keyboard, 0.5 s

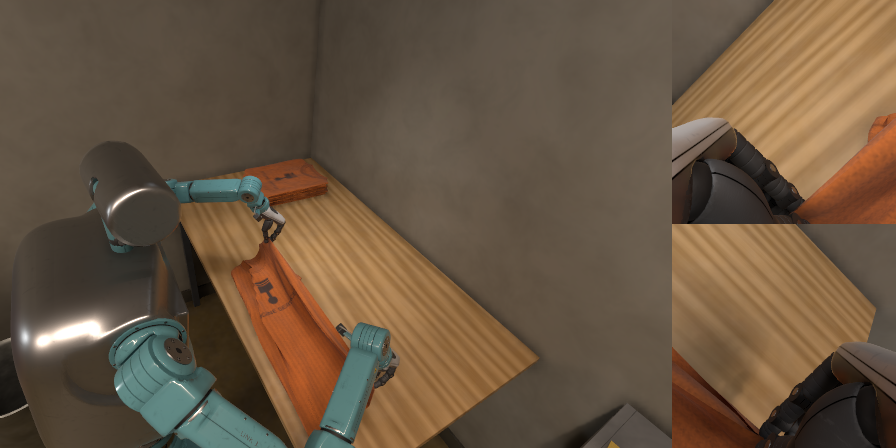R 181 871 539, -18 98 -12, 83 21 52, 0, tips 17 35 125, 21 49 125, 3 46 124. L -149 871 1060, -17 98 -11, -83 -21 -52, 0, tips 15 -33 125, 21 -48 125, 5 -49 126. Base. Camera 1788, 6 59 80, 100 -10 0

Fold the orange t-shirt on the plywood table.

R> d25 f25 w16 L> d25 f24 w16 x1
